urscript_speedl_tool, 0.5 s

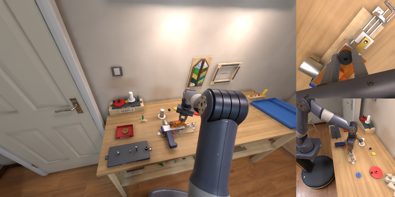R 259 571 508, 0 100 0, 92 0 -39, 25. Base. Camera 1501, 0 59 80, 100 0 0

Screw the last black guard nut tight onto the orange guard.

speedl(in_tool([-0.001, 0.000, -0.002, 0.00, 0.00, 1.32]), a=5)
rq_move(255)
set_base([0.000, 0.000, 0.000])
